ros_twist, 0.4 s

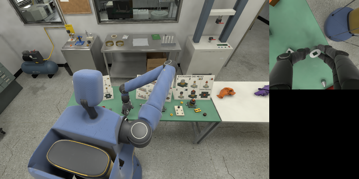R 476 -9 837, 1 -1 -100, -93 37 -1, 23, tips 0 -25 176, 15 19 178, -15 23 178. Base. Camera -201 -302 2012, 64 19 -74, 25 -97 -3

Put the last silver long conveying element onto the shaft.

twist: {linear: {x: 0.041, y: 0.000, z: 0.054}, angular: {x: 0.01, y: 0.01, z: -0.20}}
gripper: {position: 0.008}
thumb: {thumb_x: 0.000, thumb_y: 0.000, thumb_z: 0.000}
index: {index_x: 0.000, index_y: 0.000, index_z: 0.000}
middle: {middle_x: 0.000, middle_y: -0.003, middle_z: 0.000}
cmd_vel: {linear: {x: 0.000, y: 0.000}, angular: {z: 0.000}}
